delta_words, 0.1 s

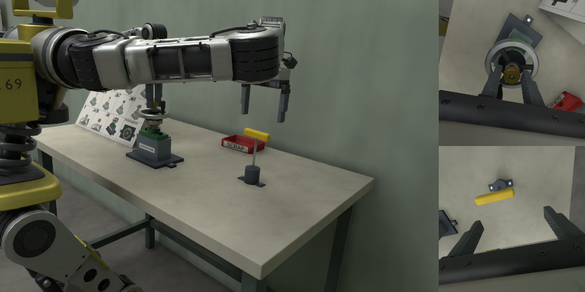R 124 174 869, 0 100 0, 75 0 -66, 104. L -194 201 1055, 0 100 0, 39 0 92, 33. Base. Camera 388, 2 30 95, 100 -6 0

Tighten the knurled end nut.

R right 0 L right 0 ccw 19 B500500500
